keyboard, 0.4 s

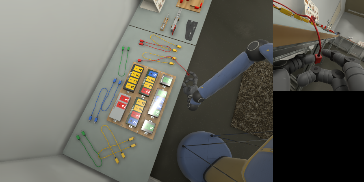R 359 1217 537, 2 12 99, 94 -35 3, 0, tips 0 -20 167, 15 18 178, -15 -25 119. Base. Camera 2005, -5 95 32, 100 5 0

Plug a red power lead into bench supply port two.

> w2 i1 e1
